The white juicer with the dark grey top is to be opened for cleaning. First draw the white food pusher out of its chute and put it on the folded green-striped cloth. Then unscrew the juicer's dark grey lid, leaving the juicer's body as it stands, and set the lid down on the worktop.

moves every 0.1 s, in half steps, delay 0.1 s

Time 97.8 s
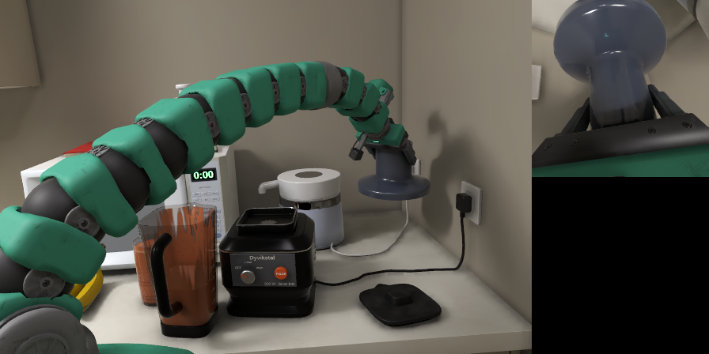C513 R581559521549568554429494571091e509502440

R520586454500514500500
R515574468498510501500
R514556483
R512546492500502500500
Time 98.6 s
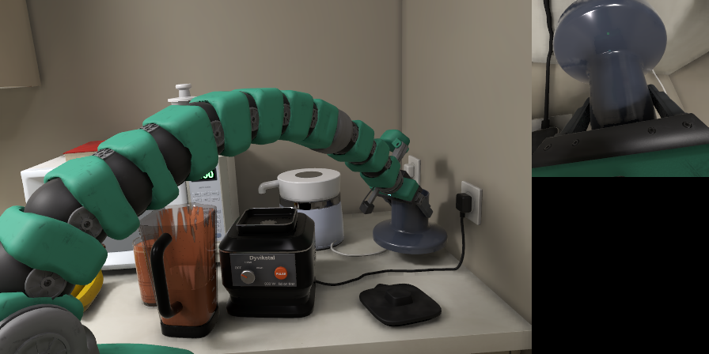C513 R587585512554568549436494577091e514515440

hold
R510510499
R518524499502500499500
R520530498
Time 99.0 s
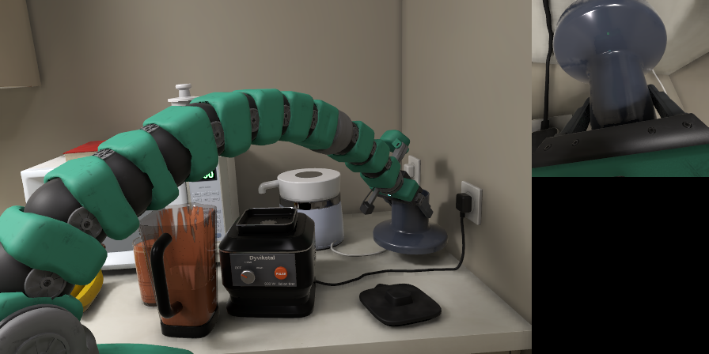C513 R589587512554569549436494577091e515518440

R513524496502500499500
R507522496
R503516497
R503512497
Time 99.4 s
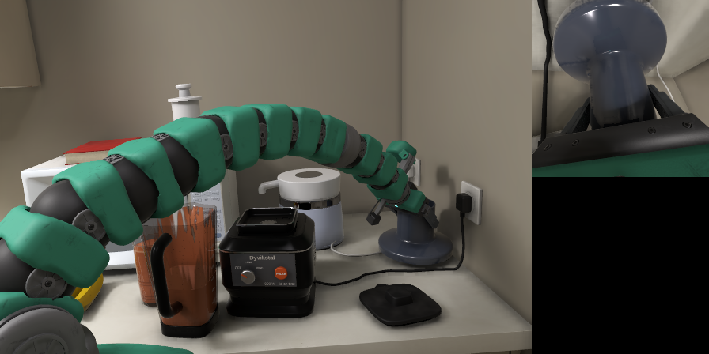C513 R591593512553568550436493577091e517523440

R503510497
R503504497
hold
hold
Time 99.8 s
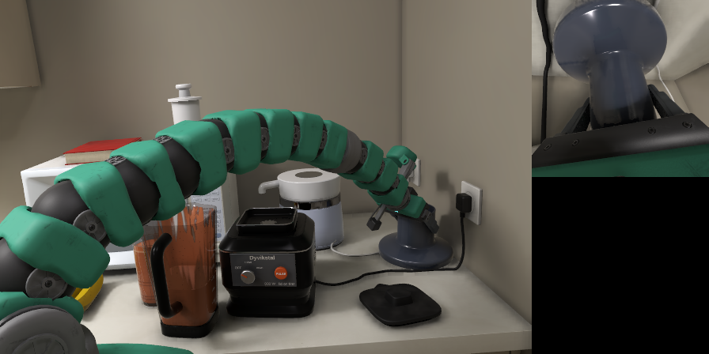C513 R591595512553568550436493577091e518525441

R501496498
R496496495
R495498491
R495496489
R499496490
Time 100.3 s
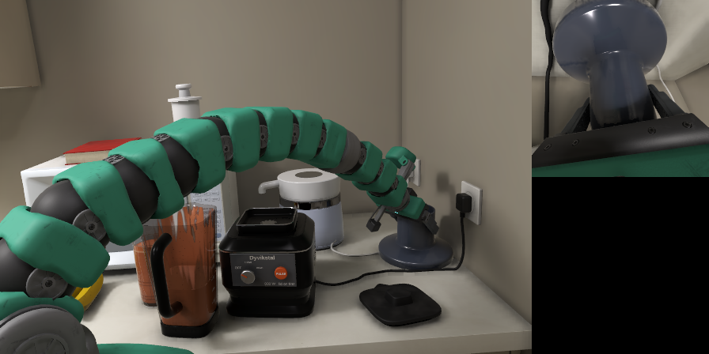C513 R590596511554568550436494577091e517523440

R501496489
R500496487
R500496485
R500498485
